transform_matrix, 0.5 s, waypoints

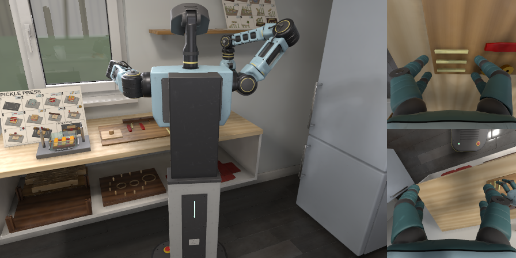R 348 -219 317, 0 0 -100, 0 100 0, 112, tips 19 -66 131, 19 66 131, -19 66 131, -19 -66 131. L 454 81 59, 1 -5 -100, 96 28 0, 82, tips 19 49 131, 19 -49 131, -19 -49 131, -19 49 131. Base. Camera -1078 95 656, 92 -9 -38, -9 -100 1
right matrix: -1.000 0.000 -0.002 0.348 0.000 1.000 0.002 -0.219 0.002 0.002 -1.000 0.317; gripper: 0.112; thumb: 0.019 -0.066 0.131; index: 0.019 0.066 0.131; middle: -0.019 0.066 0.131; ring: -0.019 -0.066 0.131
left matrix: -0.282 0.959 0.015 0.454 0.958 0.282 -0.049 0.081 -0.051 0.000 -0.999 0.059; gripper: 0.082; thumb: 0.019 0.049 0.131; index: 0.019 -0.049 0.131; middle: -0.019 -0.049 0.131; ring: -0.019 0.049 0.131
base: 0.000 0.000 0.000

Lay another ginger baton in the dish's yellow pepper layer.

right matrix: -1.000 0.000 -0.001 0.348 0.000 1.000 0.001 -0.219 0.001 0.001 -1.000 0.317
left matrix: -0.290 0.957 0.015 0.453 0.956 0.291 -0.049 0.080 -0.051 0.000 -0.999 0.024
